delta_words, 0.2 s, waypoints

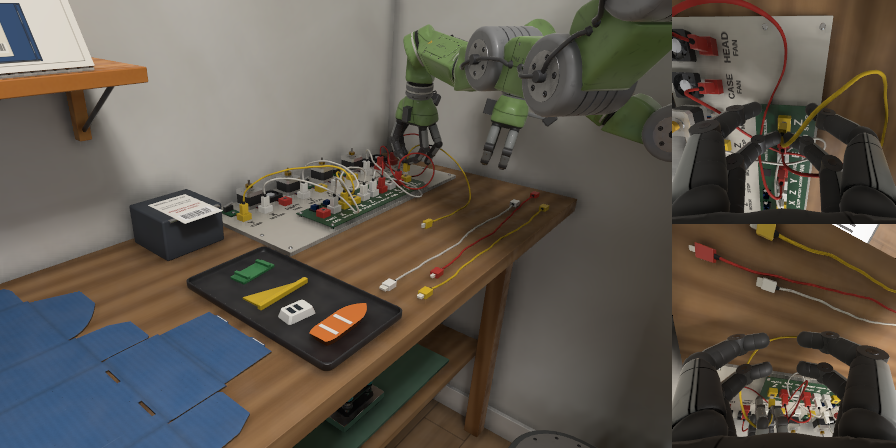R 343 328 1049, -17 99 -1, -36 -7 -93, 27, tips 18 -22 131, 18 21 131, -18 21 131, -18 -21 131. L 185 345 1160, 0 99 14, 75 10 -65, 48, tips 19 31 147, 18 -33 146, -18 -10 143, -18 6 142. Base. Camera 416, 1 41 91, 100 -1 0

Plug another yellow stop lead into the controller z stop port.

R right 0t500500499i500501500m500500500r500501500 L down 2 away 1 tipaway 0 open 1t500500500i500500500m500517491r500483490 B500500500
